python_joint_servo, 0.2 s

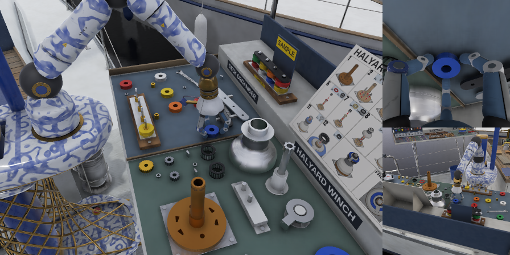R joints 2 41 -19 99 17 37 -54, 548 -147 877, 9 -6 -99, 91 41 5, 56, tips 0 -34 147, 31 18 147, -32 18 146. Torso joints 551. Base. Camera 168 -842 1577, 30 69 -66, 92 -39 1
arm.servo_j([0.038, 0.721, -0.324, 1.723, 0.303, 0.645, -0.937])
arm.gripper.move(0.056)
arm.move_thumb(0.000, -0.034, 0.147)
arm.move_index(0.031, 0.018, 0.147)
arm.move_middle(-0.032, 0.018, 0.146)
torso.move(0.551)
base.move(0.000, 0.000, 0.000)

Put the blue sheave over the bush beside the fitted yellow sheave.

arm.servo_j([0.037, 0.720, -0.326, 1.723, 0.302, 0.646, -0.936])
arm.gripper.move(0.047)
arm.move_thumb(0.000, -0.029, 0.147)
arm.move_index(0.026, 0.015, 0.147)
arm.move_middle(-0.028, 0.016, 0.146)
